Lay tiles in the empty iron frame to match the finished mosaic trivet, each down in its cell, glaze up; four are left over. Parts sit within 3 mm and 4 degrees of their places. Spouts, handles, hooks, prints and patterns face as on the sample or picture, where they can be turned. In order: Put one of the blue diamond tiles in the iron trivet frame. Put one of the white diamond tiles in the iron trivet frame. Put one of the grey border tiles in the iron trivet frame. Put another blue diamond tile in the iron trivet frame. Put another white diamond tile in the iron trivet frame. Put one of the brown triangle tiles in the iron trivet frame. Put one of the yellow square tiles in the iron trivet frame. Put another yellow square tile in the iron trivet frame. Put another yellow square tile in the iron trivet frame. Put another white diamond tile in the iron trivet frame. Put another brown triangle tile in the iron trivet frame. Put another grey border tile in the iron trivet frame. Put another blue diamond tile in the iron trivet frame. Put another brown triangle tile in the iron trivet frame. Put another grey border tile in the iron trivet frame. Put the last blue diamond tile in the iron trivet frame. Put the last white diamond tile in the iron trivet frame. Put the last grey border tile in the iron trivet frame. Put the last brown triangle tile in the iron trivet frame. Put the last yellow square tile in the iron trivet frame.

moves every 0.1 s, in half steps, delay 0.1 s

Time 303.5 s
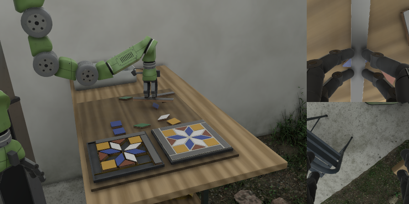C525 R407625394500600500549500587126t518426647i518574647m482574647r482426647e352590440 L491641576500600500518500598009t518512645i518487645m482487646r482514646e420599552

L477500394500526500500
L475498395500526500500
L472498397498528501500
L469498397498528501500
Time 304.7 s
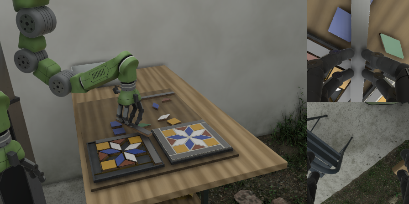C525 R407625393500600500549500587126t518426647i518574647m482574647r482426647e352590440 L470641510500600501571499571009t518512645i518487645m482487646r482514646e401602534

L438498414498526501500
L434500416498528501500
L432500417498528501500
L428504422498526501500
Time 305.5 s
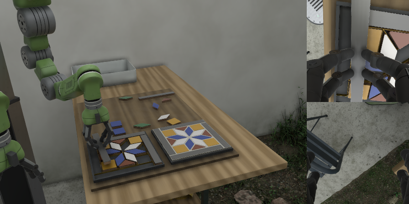C525 R407625393500600500549500587126t518426647i518574647m482574647r482426647e352590440 L443642476500600501592499538009t518512645i518487645m482487646r482514646e393605530

L484502489498508501500
hold
hold
hold
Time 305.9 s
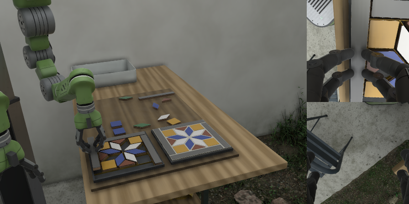C525 R407625393500600500549500587126t518426647i518574647m482574647r482426647e352590440 L439643473500600500595500532009t518512645i518487645m482487646r482514646e393605529

hold
hold
L499498503
L500498504
hold
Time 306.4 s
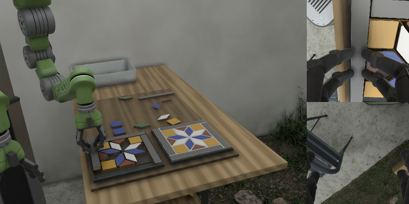C525 R407625393500600500549500587126t518426647i518574647m482574647r482426647e352590440 L439643473500600500595500532009t518512645i518487645m482487646r482514646e393605529

hold
hold
L497508499
L497518499
L497520502
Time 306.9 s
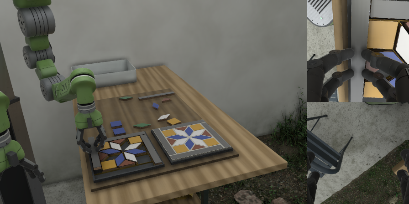C525 R407625393500600500549500587126t518426647i518574647m482574647r482426647e352590440 L439644473500600500595500532009t518512645i518487645m482487646r482514646e393606529

L497516502e498502504
L498508501e498496501
hold
hold
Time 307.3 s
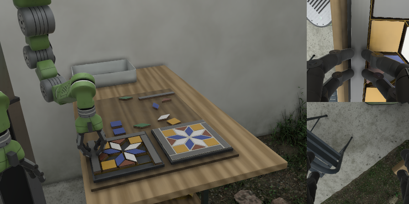C525 R407625393500600500549500587126t518426647i518574647m482574647r482426647e352589440 L439648473500600500595500532009t518512645i518487645m482487646r482514646e392607530

hold
Lt500495498i500511496m500511495r500487495
Lt500500499i500504499m500504498r500494498
Lt500506501i500496501m500496500r500503500
Lt500508502i500493501m500493501r500506500
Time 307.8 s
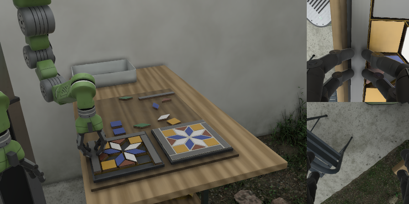C525 R407625393500600500549500587126t518426647i518574647m482574647r482426647e352589440 L439648473500600500595500532010t518513644i518487645m482487645r482514646e392607530

Li500492501m500492501r500507500
Li500495501m500495501r500504501
Lm500498500
hold
L499496503
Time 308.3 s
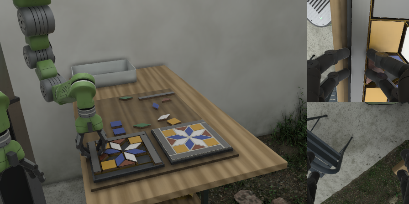C525 R407625393500600500549500587126t518426647i518574647m482574647r482426647e352590440 L439648473500600500595500532025t518520647i518480647m482479646r482520647e392607530

L499490503
L505482509
L519478519
L539478537
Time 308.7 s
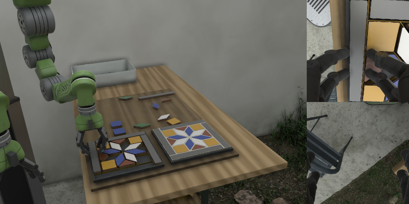C525 R407625393500600500549500587126t518426647i518574647m482574647r482426647e352589440 L440645474500600500595500532025t518520647i518480647m482479646r482520647e392606530

L562484558
L572490575502502499500
L574494581
L571498585
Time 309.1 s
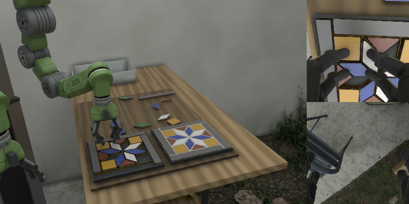C525 R407625393500600500549500587126t518426647i518574647m482574647r482426647e352590440 L453642486500600500595500531025t518520647i518480647m482479646r482520647e394603531

L568500587
L564498588502502499500
L561498592
L558498594
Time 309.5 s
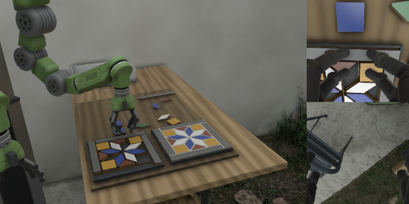C525 R407625393500600500549500587126t518426647i518574647m482574647r482426647e352590440 L467642505499600500595501530025t518520647i518480647m482479646r482520647e399601533

L554500596
L551498598501502497500
L547498598
L543498600
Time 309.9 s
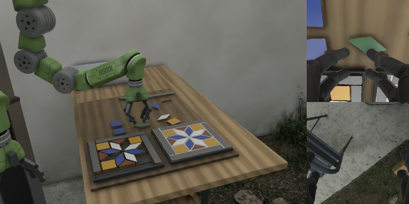C525 R407625393500600500549500587126t518426647i518574647m482574647r482426647e352590440 L479642525500600499596500529025t518520647i518480647m482479646r482520647e405600536

L541500601502502499500
L539498601
L535498603
L531500603
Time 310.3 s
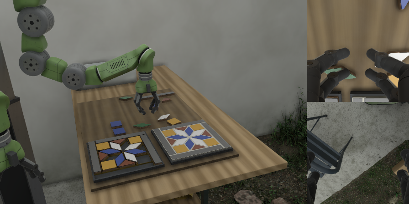C525 R407625394500600500549500587126t518426647i518574647m482574647r482426647e352590440 L488642547500600499596501528025t518520647i518480647m482479646r482520647e413597541

L527504605502502499500
L524508600
L519512592
L514514576
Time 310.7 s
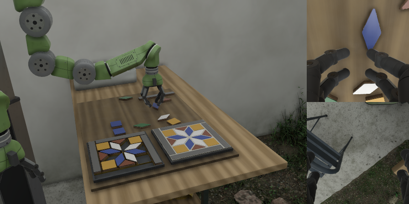C525 R407625394500600500549500587126t518426647i518574647m482574647r482426647e352590440 L494644569499600499596501527025t518520647i518480647m482479646r482520647e420595549

L508510551502502499500
L503506528
hold
hold
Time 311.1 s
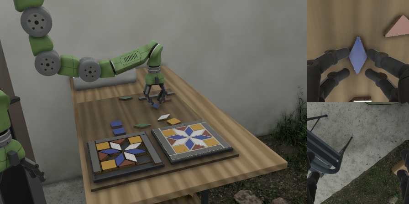C525 R407625394500600500549500587126t518426647i518574647m482574647r482426647e352589440 L496646579499600500596501526025t518520647i518480647m482479646r482520647e424594554

Le493484497
hold
hold
hold
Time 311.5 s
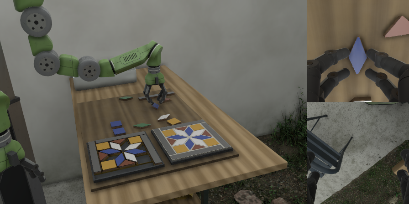C525 R407625394500600500549500587126t518426647i518574647m482574647r482426647e352589440 L496646579500600500596500526025t518520647i518480647m482479646r482520647e424593554

hold
hold
L496498498
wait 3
L497508499
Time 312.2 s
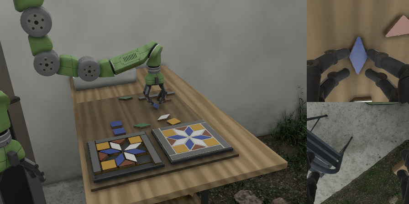C525 R407625394500600500549500587126t518426647i518574647m482574647r482426647e352589440 L496646578500600500596500526025t518520647i518480647m482479646r482520647e424593553

L499518498
L499520498
L498516501
L497508499
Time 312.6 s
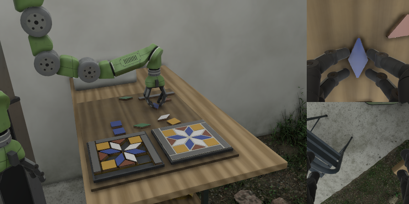C525 R407625394500600500549500587126t518426647i518574647m482574647r482426647e352589440 L496650578499600500596501526025t518520647i518480647m482479646r482520647e424595553

hold
hold
hold
Lt500495500i500505500m500505500r500494500
Lm500509500
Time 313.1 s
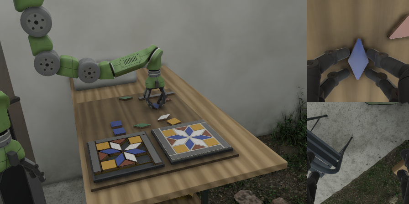C525 R407625394500600500549500587126t518426647i518574647m482574647r482426647e352589440 L496651578500600500596500526023t518519647i518480647m482480646r482519647e424595553

Lt500495500i500505500m500504501r500494500
Lt500495500i500505500m500504500r500495500
Lt500495498i500508497m500507497r500492497
Lt500495497i500509496m500509496r500491496
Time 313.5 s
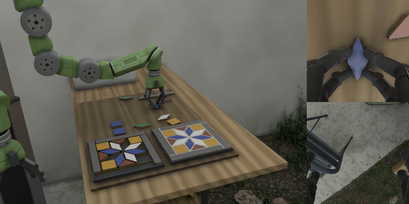C525 R407625394500600500549500587126t518426647i518574647m482574647r482426647e352589440 L496651578500600500596500526014t518514647i518484647m482485647r482514647e424595553

Lt500494497i500510496m500509497r500490496
Lt500495499i500510497m500509497r500490496
Lt500494498i500511496m500510496r500488495
Lt500493498i500512496m500512496r500487495
Lt500492497i500514494m500513495r500486494
L498500501i500515494m500514494r500484494
L498488501t500491496i500516493m500516493r500483493
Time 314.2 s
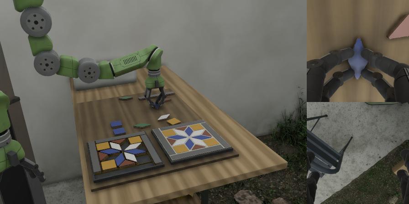C525 R407625394500600500549500587126t518426647i518574647m482574647r482426647e352590440 L496650578500600500596500526009t518511646i518487646m482488646r482513646e424595553

L497468499t500490495i500518492m500517492r500482492
L495456491499502498500t500489495i500519492m500518492r500480491
L490460476t500488495i500520491m500519491r500479490
L480470449500506500500t500487494i500521490m500520490r500478489
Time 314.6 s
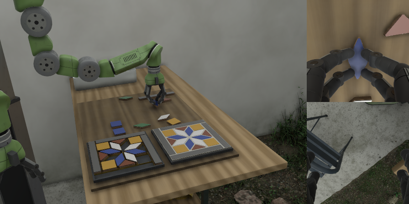C525 R407625394500600500549500587126t518426647i518574647m482574647r482426647e352589440 L496645578500600500597500526009t519511646i518487646m482488646r482513647e423593553

L472478421500508500500t500486493i500522489m500522489r500477488
L466488403500510500500t500485493i500524488m500523488r500475487
L466494399500510500500t499486493i500523488m500522489r500476488
L466498399499510503500
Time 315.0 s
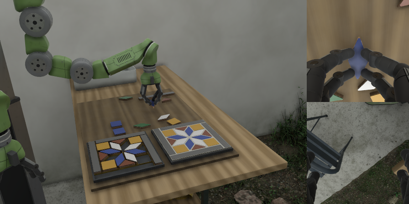C525 R407625394500600500549500587126t518426647i518574647m482574647r482426647e352589440 L491641563501600500598499521008t519511646i518487646m482488646r482513647e417594547

L464500400499510503500t499487494i500522489r500477489
L464500400498510501500
L467500401498510501500
L467500401498510501500m500521490
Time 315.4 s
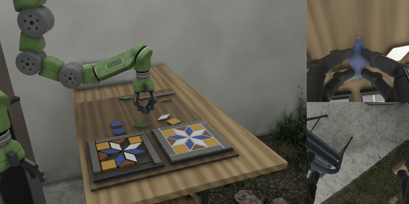C525 R407625394500600500549500587126t518426647i518574647m482574647r482426647e352589440 L484640541500600501599500513008t519511646i518487646m482488646r482513647e409596540

L466500399498508501500
L464500400500508500500i500521490
L465498402499510498500r500478489
L465500402497510499500m500520490
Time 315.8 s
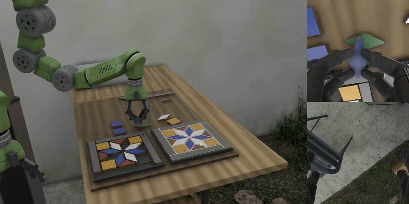C525 R407625393500600500549500587126t518426647i518574647m482574647r482426647e352589440 L477641520500600501600500507008t519511646i518487647m482488646r482513647e404598535

L467502401498510501500
L467506405498510501500
L471508415498510501500
L477510432498508501500
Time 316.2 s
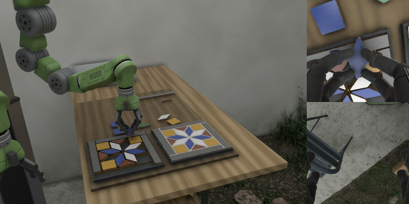C525 R407625393500600500549500587126t518426647i518574647m482574647r482426647e352589440 L470641499500600501600500499008t519511646i518487647m482488646r482513647e403599530

L483506454497506499500
L489504474497504499500
hold
hold
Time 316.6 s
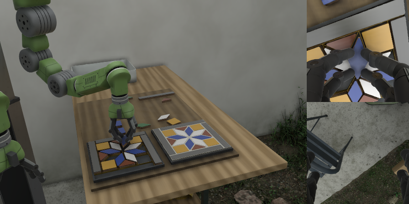C525 R407625393500600500549500587126t518426647i518574647m482574647r482426647e352589440 L466643487500600501600500494008t519511646i518487647m482488646r482513647e403600527

hold
L500498500
L500500500
L498508501
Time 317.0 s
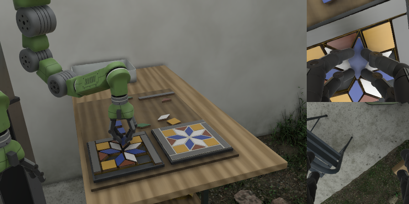C525 R407625393500600500549500587126t518426647i518574647m482574647r482426647e352589440 L466643487500600500600500494008t519511646i518487647m482488646r482513647e403600527

L499516503498500501500
L499518503
L498516501
hold
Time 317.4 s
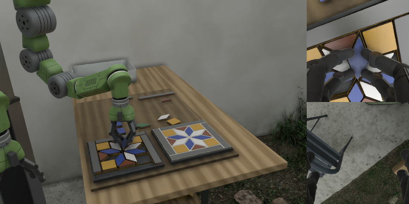C525 R407625393500600500549500587126t518426647i518574647m482574647r482426647e352589440 L466646487500600499600500494008t519511646i518487647m482488646r482513647e403602527

L498502501
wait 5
L499500503
hold
hold
hold
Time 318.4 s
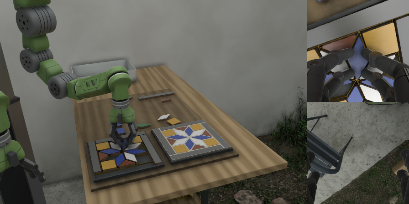C525 R407625393500600500549500587126t518426647i518574647m482574647r482426647e352589440 L466648487500600499600500494008t519511646i518487647m482488646r482513647e403602528

Lt499489495i500518491m500518492r500481491
Lt499497498i500508496m500508496r500491495
Lt499506500i500497499m500496499r500503499
Lt499509501i500493500m500492500r500507500
Lt500509501i500491501m500490501r500508500
Lt500504501i500494501m500494501r500506501
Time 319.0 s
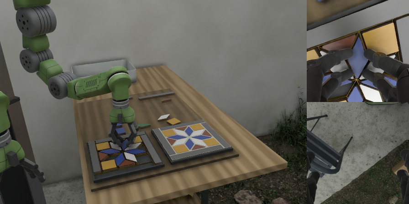C525 R407625393500600500549500587126t518426647i518574647m482574647r482426647e352589440 L466648487500600499600500494019t518518646i518483646m482483646r482517646e403602528

Lr500502500
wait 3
L498496501
L498488501
L504482510500502500500
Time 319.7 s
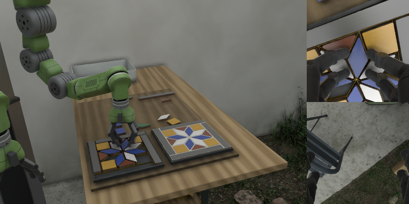C525 R407625393500600500549500587126t518426647i518574647m482574647r482426647e352589440 L466647487500600499600500494025t518520647i518479647m482479646r482520646e403602528

L512478523500510500500
L526478545500518500500
L542482568500524500500
L552490581502528499500
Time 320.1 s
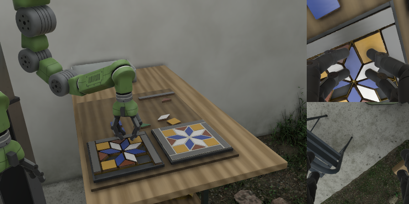C525 R407625393500600500549500587126t518426647i518574647m482574647r482426647e352589440 L471643494500600499599500485025t518520647i518479647m482479646r482520646e404600529

L555496586502530499500
L555498586502528499500
L555498586501528497500
L555498586501530497500
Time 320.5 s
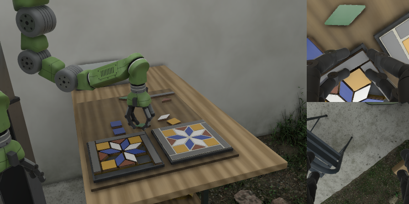C525 R407625393500600500549500587126t518426647i518574647m482574647r482426647e352590440 L484642514500600500593500462025t518520647i518479647m482479646r482520646e411596533

L554498587502530499500
L555500586502528499500
L554504584502528499500
L552508581501528497500
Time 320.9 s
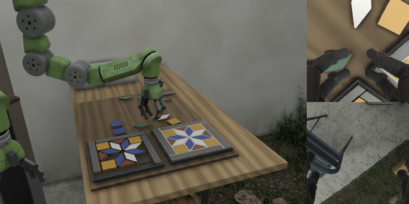C525 R407625393500600500549500587126t518426647i518574647m482574647r482426647e352590440 L495643530499600500584500445025t518520647i518479647m482479646r482520646e418593536

L548512574501530497500
L537514560501526497500
L525512541502520499500
L512506523502512499500
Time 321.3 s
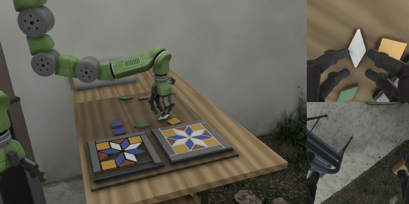C525 R407625394500600500549500587126t518426647i518574647m482574647r482426647e352590440 L504646545500600500571500430025t518520647i518479647m482479646r482520646e427590541

L504500510
hold
hold
hold
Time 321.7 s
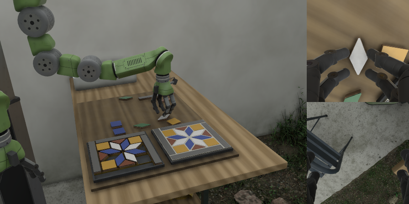C525 R407625394500600500549500587126t518426647i518574647m482574647r482426647e352589440 L506646547500600500569500427025t518520647i518479647m482479646r482520646e429590542

hold
hold
L498498497
hold
hold
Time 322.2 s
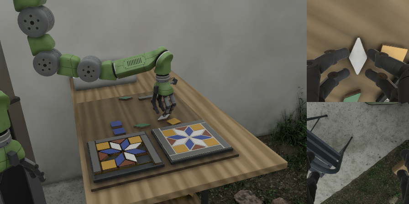C525 R407625394500600500549500587126t518426647i518574647m482574647r482426647e352589440 L506646546500600500569500427025t518520647i518479647m482479646r482520646e429590542

hold
L496510500
L494520499
L496522500
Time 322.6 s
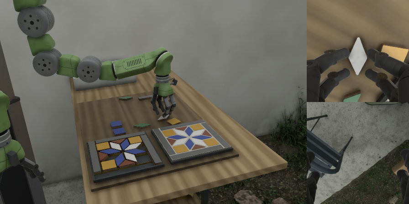C525 R407625394500600500549500587126t518426647i518574647m482574647r482426647e352589440 L505648546500600500569500427025t518520647i518479647m482479646r482520646e429590542

L497516499
hold
hold
hold
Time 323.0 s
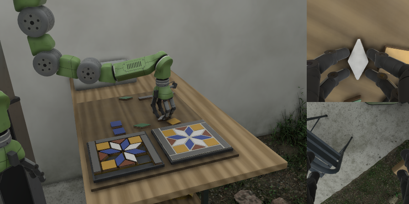C525 R407625394500600500549500587126t518426647i518574647m482574647r482426647e352589440 L505651546500600500569500427025t518520647i518479647m482479646r482520646e428592542

Lt500495500i500505500m500505500r500496500
Lm500509500
Lt500495500i500505500m500504500r500496500
Lt500495500i500505500m500505500r500496500
Li500505500r500496500
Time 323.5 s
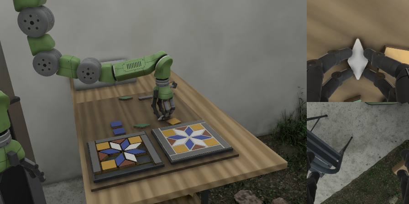C525 R407625394500600500549500587126t518426647i518574647m482574647r482426647e352589440 L505651546500600500569500427015t518515647i518484647m482485646r482516646e428592542

Lt500500499i500500499r500496500
Lt500493497i500509496m500508497r500493497
Lt500492497i500510496m500509496r500492496
Lt500492498i500511497m500510496r500491496
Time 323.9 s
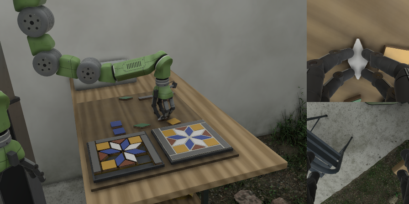C525 R407625394500600500549500587126t518426647i518574647m482574647r482426647e352589440 L505650546500600500569500427009t518511646i518486646m482488646r482513646e428592542

Lt500493498i500512496m500511496r500489496
Lt500492497i500513495m500512495r500488495
L498502501t500491496i500514494m500513494r500486494
Lt500490496i500516494m500515494r500485494
L498500501t500489495i500517493m500516493r500484493
L498488501t500488495i500518492m500517492r500483492
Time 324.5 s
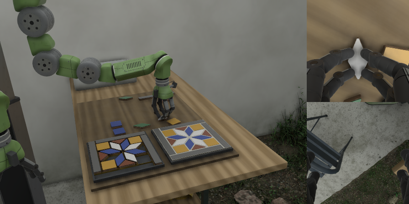C525 R407625394500600500549500587126t518426647i518574647m482574647r482426647e352590440 L505650546500600501569500427008t518511646i518487646m482488647r482513646e428592542

L498468501t500487494i500520491m500518491r500481491
L493456493t500492497i500513495m500512495r500488495
L484460477t500493497m500511495
L469470458
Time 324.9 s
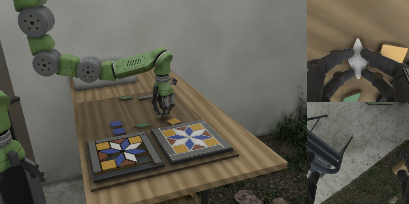C525 R407625394500600500549500587126t518426647i518574647m482574647r482426647e352589440 L505645546500600500569500427008t519511646i518487647m482488647r482514646e428590542

L456478433500502500500t499492496i500514494m500512494r500487495
L447488418t499491496m500513494r500486494
L444496413i500515494m500514494
L444498413
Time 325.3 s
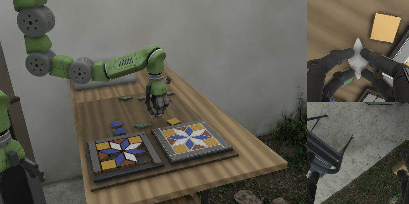C525 R407625394500600500549500587126t518426647i518574647m482574647r482426647e352589440 L497641533501600501568500427008t519511646i518487647m482488646r482514646e421591537

L444500413
L445500414498502501500
L445498414
L443498415
